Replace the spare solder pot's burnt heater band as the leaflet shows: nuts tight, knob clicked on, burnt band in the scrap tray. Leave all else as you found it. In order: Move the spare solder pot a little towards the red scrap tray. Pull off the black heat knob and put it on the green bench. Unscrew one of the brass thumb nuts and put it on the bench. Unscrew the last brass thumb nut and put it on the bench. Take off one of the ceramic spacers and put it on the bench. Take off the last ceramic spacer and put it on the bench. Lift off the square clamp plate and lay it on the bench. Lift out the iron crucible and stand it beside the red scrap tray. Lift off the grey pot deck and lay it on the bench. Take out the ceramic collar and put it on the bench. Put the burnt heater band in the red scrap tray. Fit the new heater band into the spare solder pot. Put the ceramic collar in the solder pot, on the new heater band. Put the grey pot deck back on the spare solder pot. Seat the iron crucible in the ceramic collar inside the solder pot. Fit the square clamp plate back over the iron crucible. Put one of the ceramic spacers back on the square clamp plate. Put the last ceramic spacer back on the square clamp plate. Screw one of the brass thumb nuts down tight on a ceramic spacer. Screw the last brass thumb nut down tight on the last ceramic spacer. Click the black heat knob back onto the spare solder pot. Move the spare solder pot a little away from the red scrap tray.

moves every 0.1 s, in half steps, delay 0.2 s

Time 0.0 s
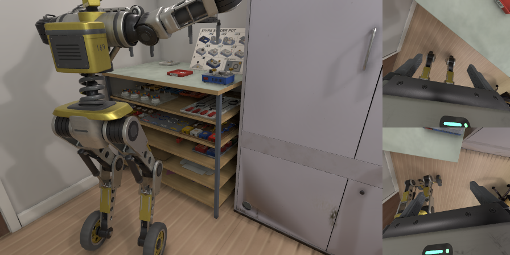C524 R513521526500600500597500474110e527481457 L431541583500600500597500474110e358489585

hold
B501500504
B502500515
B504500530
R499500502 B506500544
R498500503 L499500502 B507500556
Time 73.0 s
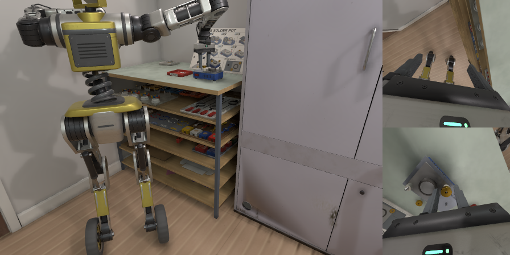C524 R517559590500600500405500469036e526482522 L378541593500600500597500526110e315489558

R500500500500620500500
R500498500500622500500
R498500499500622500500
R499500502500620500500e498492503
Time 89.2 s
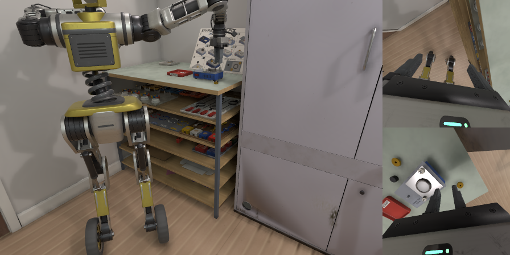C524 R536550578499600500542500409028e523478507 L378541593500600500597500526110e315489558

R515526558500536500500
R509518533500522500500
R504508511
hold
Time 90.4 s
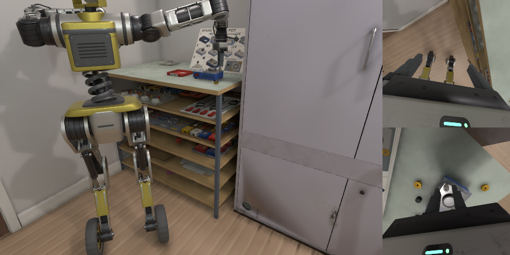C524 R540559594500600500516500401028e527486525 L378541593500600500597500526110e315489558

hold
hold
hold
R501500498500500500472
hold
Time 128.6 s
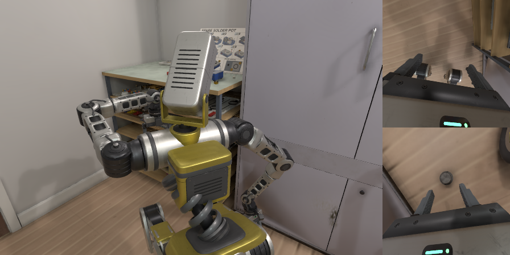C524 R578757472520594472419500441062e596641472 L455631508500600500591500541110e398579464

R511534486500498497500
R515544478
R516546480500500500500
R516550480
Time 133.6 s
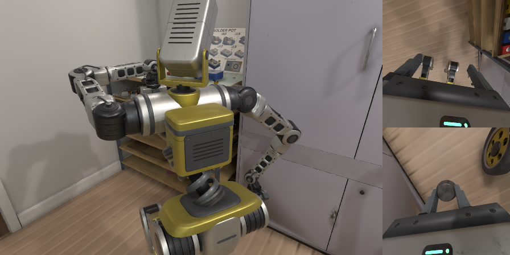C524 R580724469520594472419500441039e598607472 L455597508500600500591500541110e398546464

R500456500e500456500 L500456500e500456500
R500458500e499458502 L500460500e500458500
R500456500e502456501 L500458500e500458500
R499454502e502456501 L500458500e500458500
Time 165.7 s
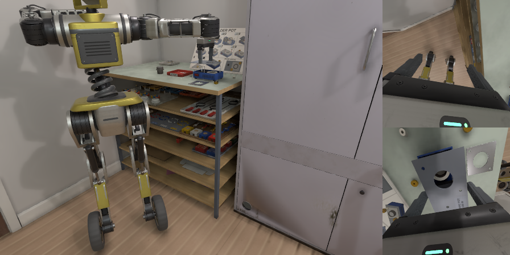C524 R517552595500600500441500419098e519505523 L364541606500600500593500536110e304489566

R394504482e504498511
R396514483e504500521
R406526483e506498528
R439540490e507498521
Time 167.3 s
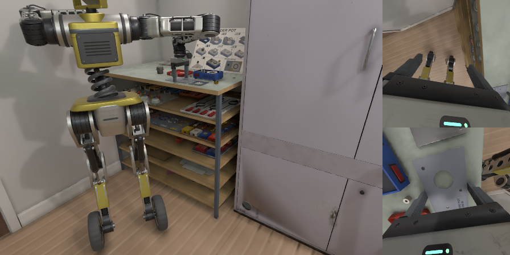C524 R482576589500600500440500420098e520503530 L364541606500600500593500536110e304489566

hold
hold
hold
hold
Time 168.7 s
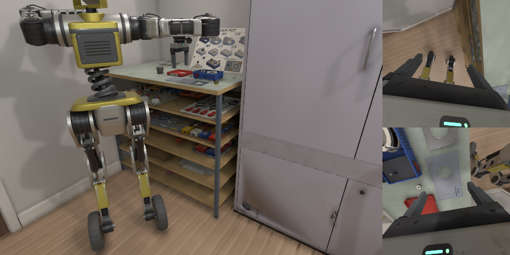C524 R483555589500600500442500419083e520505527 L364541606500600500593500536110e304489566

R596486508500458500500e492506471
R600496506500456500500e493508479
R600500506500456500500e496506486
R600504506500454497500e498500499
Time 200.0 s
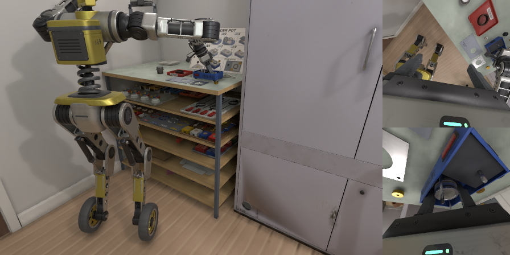C524 R528570592544590507485500599053e518509519 L436500591500600500600500502110e366461594

R500502500500500500510
hold
hold
hold
hold
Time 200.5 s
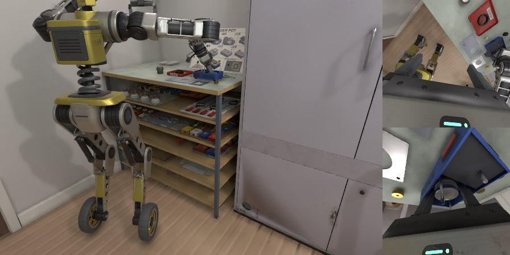C524 R529571592544590507485500599063e518509519 L436500591500600500600500502110e366461594

hold
R500476500
R500450500
R500432500
R500432500499496502507
R503442502498480503500
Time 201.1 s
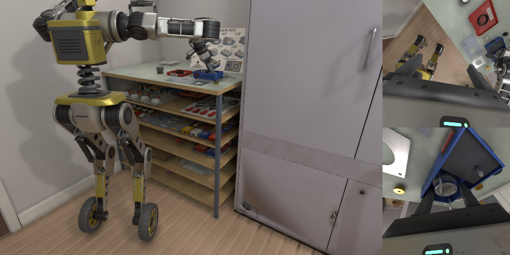C524 R529566592544590507485500599063e519507518 L436500591500600500600500502110e366461594

R507454508498460506500
R512470514495434509500
R516484518494412511500
R521494519491402511500
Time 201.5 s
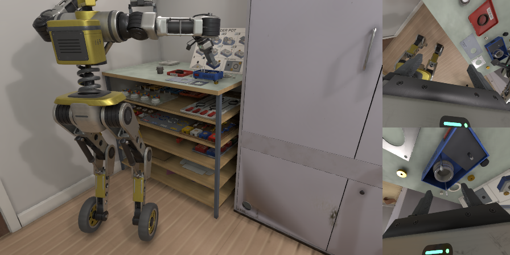C524 R529553593540591512470500595070e519504515 L436500591500600500600500502110e366461594

R522496517490402510500
R522496517488400508500
R522498515488398506500
R523500513486398502500
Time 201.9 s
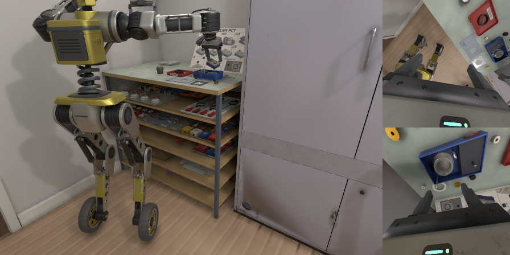C524 R533551596519595526417501556070e518500510 L436500591500600500600500502110e366461594

R524500512486398499500
R525502510485398496500e501532570
R528502510487398494500e497520574
R530502511488398493500e491516572
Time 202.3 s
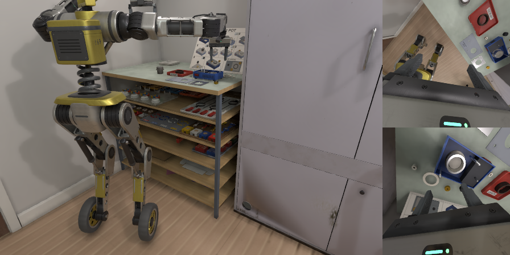C524 R538551599497597522401500486070e519506519 L436500591500600500600500502110e366461594

R530504511489398488500
R531508509491398485500
R532508511494398485500
R531512509496400486500
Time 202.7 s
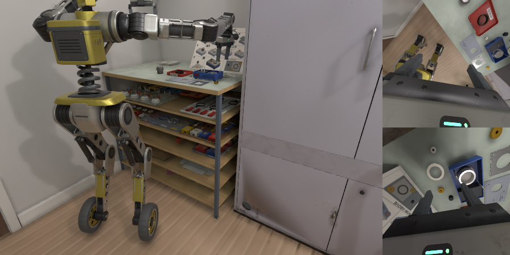C524 R544551601490599508437500423070e517509534 L436500591500600500600500502110e366461594

R525516510498408486500
R516512505500440490500
R507506501499476494500
hold
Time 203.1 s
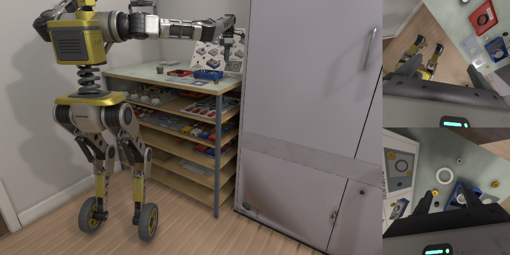C524 R550553603497600500496500400070e515509542 L436500591500600500600500502110e366461594

hold
R503516502
R504536501
R503552500
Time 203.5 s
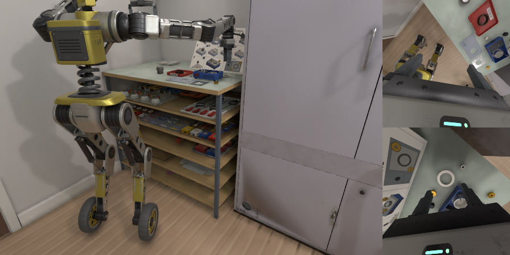C524 R551555604500600499514499401070e515510542 L436500591500600500600500502110e366461594

R503558500
R500560500
R500560500
R499552502
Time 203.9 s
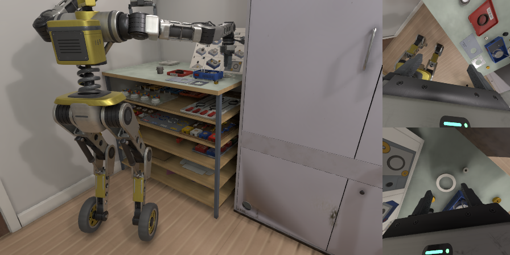C524 R552563604500600499514499401070e515513542 L436500591500600500600500502110e366461594

R500540500
R500520500
R500506500
R500500500
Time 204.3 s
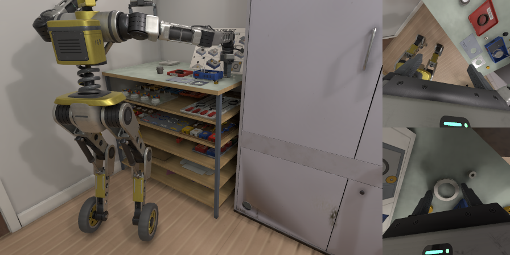C524 R552575604500600499514499401070e514516543 L436500591500600500600500502110e366461594

hold
R500500500502500501460
R500500500502500501460
R500500500500500500460
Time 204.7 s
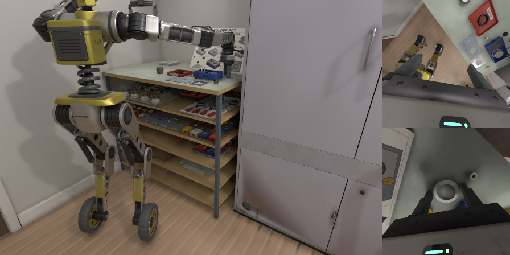C524 R552576604500600500514500401070e514517543 L436500591500600500600500502110e366461594

R500500500500500500490
R500496500500500500490
R500474500500500500490
R500450500
R501436498
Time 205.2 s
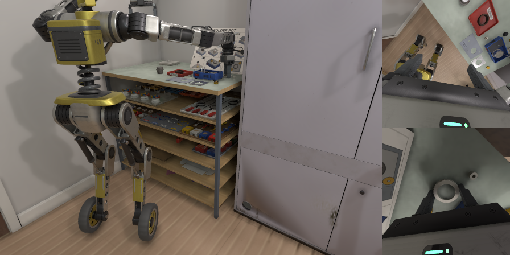C524 R552576604500600500514500401058e514517543 L436500591500600500600500502110e366461594

R500432500
R500430500
R494430498
R467442484
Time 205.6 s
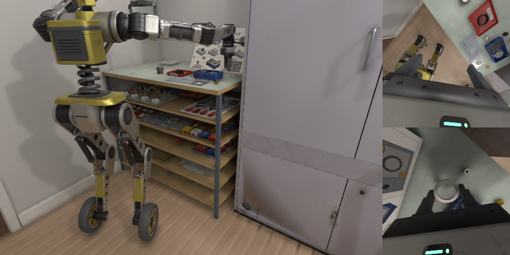C524 R552564604500600500514500401058e515512542 L436500591500600500600500502110e366461594

R438458468
R418482458500498500500
R411504454
R420522459499498502500
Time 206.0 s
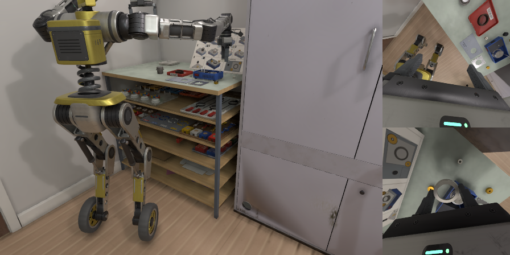C524 R547552602500600500514500401058e517509535 L436500591500600500600500502110e366461594

R440528470
R464520484
hold
R498502499
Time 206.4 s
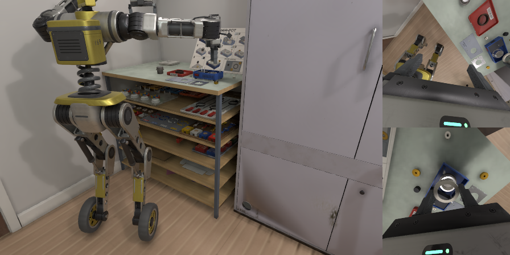C524 R531553593501600500515500401058e519506522 L436500591500600500600500502110e366461594

hold
hold
hold
R503512502
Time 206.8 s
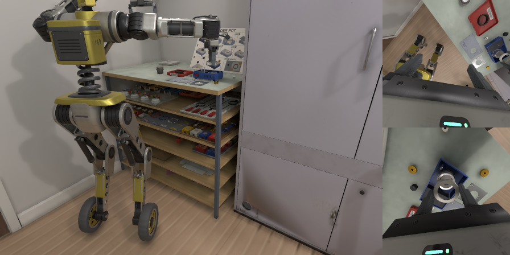C524 R528555592500600500515500401058e519506521 L436500591500600500600500502110e366461594

R506526502500498500500
R504538501
R501542498
R500538500
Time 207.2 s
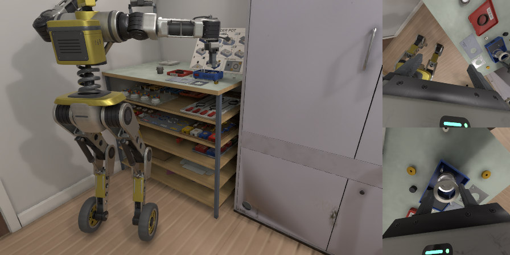C524 R529559592500600500516500401058e519506521 L436500591500600500600500502110e366461594

R500532500
R500522500
R500514500
R500510500
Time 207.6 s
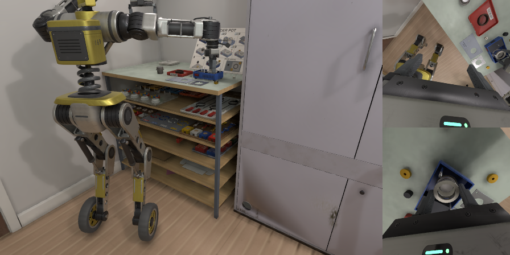C524 R529566592500600500516500401058e519508521 L436500591500600500600500502110e366461594

R500508500
R500504500
hold
hold
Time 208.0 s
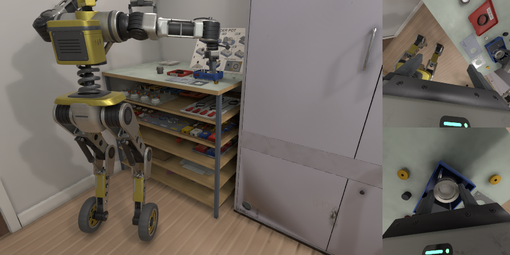C524 R529568592500600500516500401058e519508521 L436500591500600500600500502110e366461594

R500502500500500500512
hold
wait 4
R502474501
R502448501500500500540
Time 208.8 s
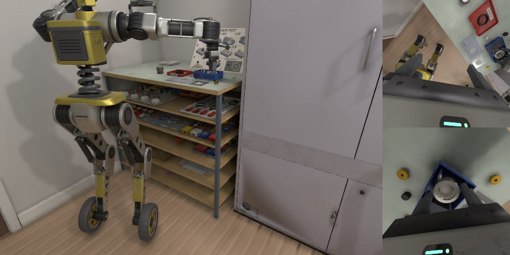C524 R529568592500600500516500401070e519508521 L436500591500600500600500502110e366461594

R500432500500502500500
R491432498500506500500
R458442498500522500500
R424456496500538500500
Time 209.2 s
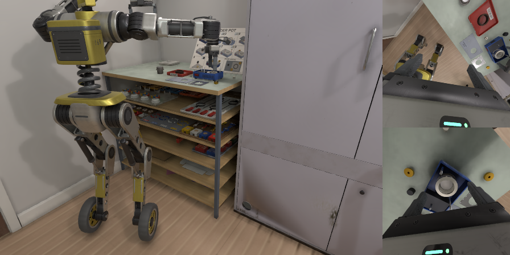C524 R529559592500600500515500401110e519507521 L436500591500600500600500502110e366461594

R403472494499546502500
R397484494499548502500
R393494493499548502500
R393500493500548500500
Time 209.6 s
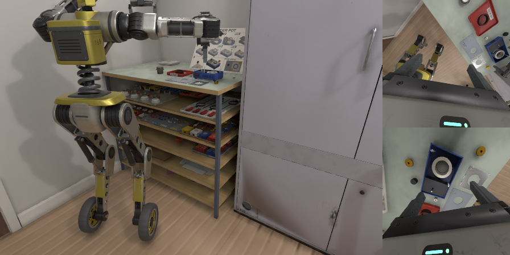C524 R515549591500600500492500400110e519505520 L436500591500600500600500502110e366461594

R395510493500548500500
R401522495499546502500e499512530
R427542495499538502500e498514522
R456558498502526501500
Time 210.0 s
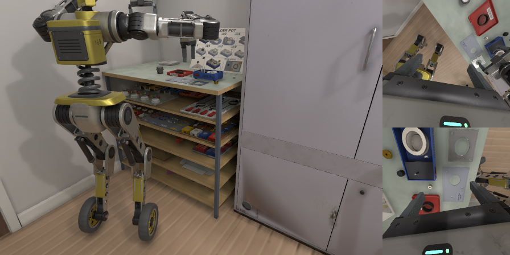C524 R493549590501600500458500409110e519508524 L436500591500600500600500502110e366461594

R481566498502514501500
R494564501
R500558500
R500552500
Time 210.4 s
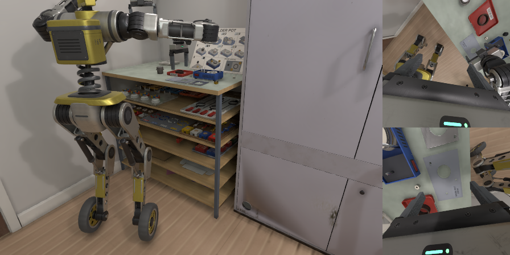C524 R482560589500600500441500420110e518511527 L436500591500600500600500502110e366461594

R501532498
hold
hold
hold
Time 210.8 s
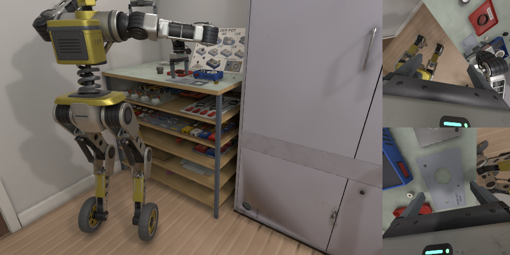C524 R482571589500600500440500420110e518513527 L436500591500600500600500502110e366461594

hold
hold
R500500503
hold
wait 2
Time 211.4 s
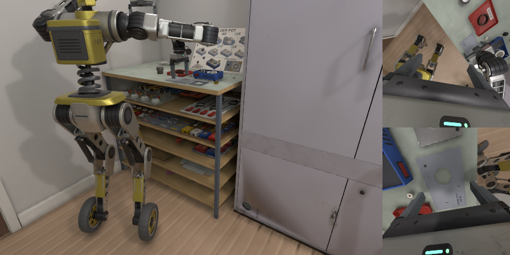C524 R482571589500600500440500420110e518513527 L436500591500600500600500502110e366461594

R502510501
R502522501
R503528500
R501524498
R500514500
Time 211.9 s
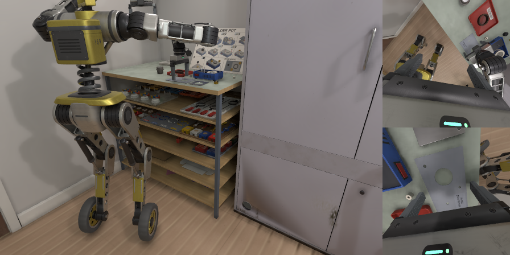C524 R482574590500600500440500420110e518514527 L436500591500600500600500502110e366461594

hold
hold
R500500500500500500460
R500500500500500500460
R500500500500500500460
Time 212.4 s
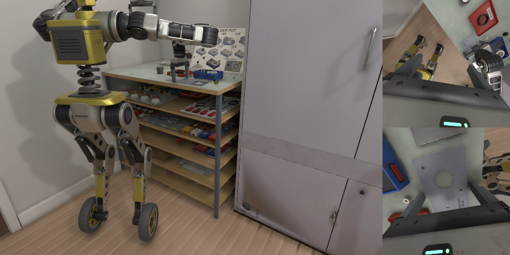C524 R482576589500600500440500420110e517514527 L436500591500600500600500502110e366461594

R500500500500500500490
R500496500500500500490
R500474500500500500490
R502448501
R500432500
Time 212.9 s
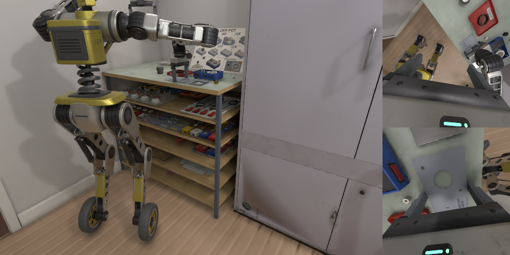C524 R482576589500600500440500420098e517514527 L436500591500600500600500502110e366461594

R500426500
R500424500
R507426501
R541442507
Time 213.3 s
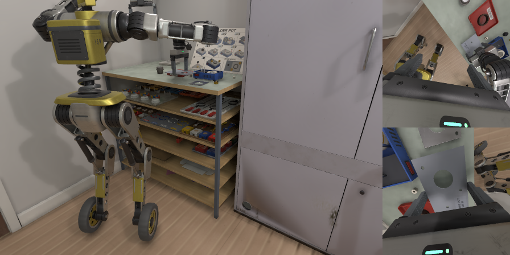C524 R482565590500600500440500420098e518511527 L436500591500600500600500502110e366461594

R578462514
R602482517
R609496518500498500500
R609506518
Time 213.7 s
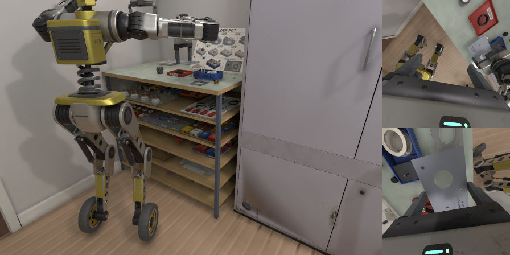C524 R490551591500600500440500420098e518508526 L436500591500600500600500502110e366461594

R606512518
R590522516
R570528512
R539520506
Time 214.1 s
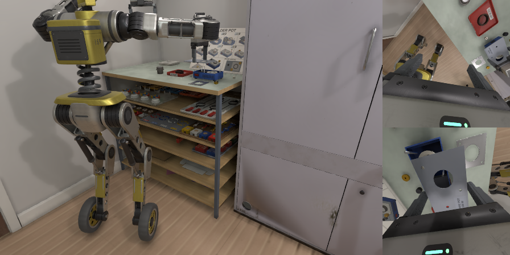C524 R513551595499600500441499419098e519507524 L436500591500600500600500502110e366461594

R513508503
hold
hold
hold
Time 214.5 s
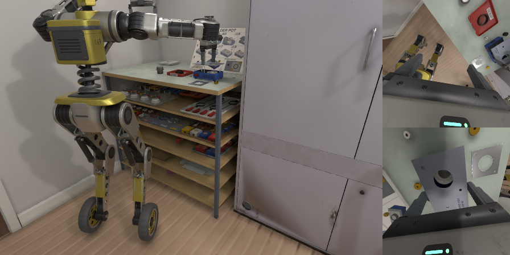C524 R523555596499600500441500419098e518508525 L436500591500600500600500502110e366461594

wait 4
R498502499
R497504500
R500508500
R500510500
